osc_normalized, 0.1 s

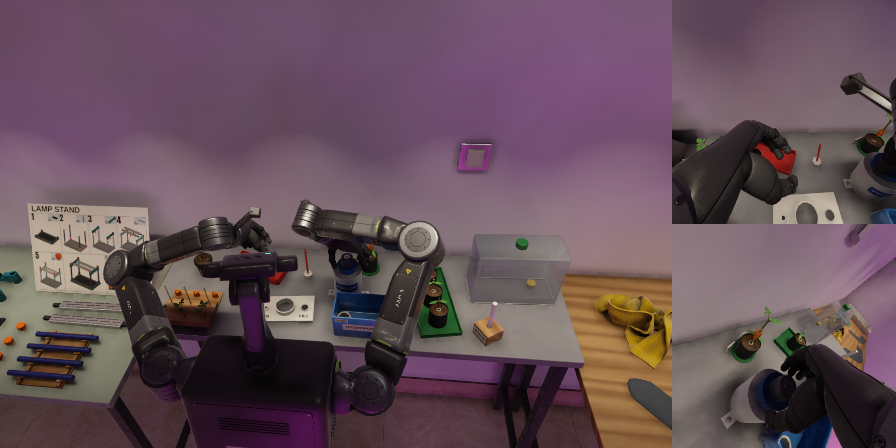R 486 -130 142, 0 0 -100, 41 -91 0, 63, tips 15 8 125, 21 86 126, 4 86 125, -12 86 122, -27 88 110. L 446 88 224, 17 -47 -87, -94 -34 0, 31, tips 15 -24 124, 23 -70 126, 6 -70 125, -10 -40 66, -21 -39 60. Base. Camera -469 -251 1089, 76 12 -64, 11 -99 -5

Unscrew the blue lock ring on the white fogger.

[0.000, -0.003, -0.003, 0.000, 0.006, -0.308, -0.31, 0.000, 0.000, 0.000, 0.000, 0.000, 0.000, 0.000, 0.000, 0.000, 0.000, 0.000, 0.000, 0.000, 0.000, 0.000, 0.000, 0.000, 0.000, 0.000, 0.000, 0.000, 0.35, 0.000, 0.000, 0.000, 0.000, 0.000, 0.000, 0.000, 0.000, 0.000, 0.000, 0.000, 0.000, 0.000, 0.000, 0.000, 0.000, 0.000, 0.000]
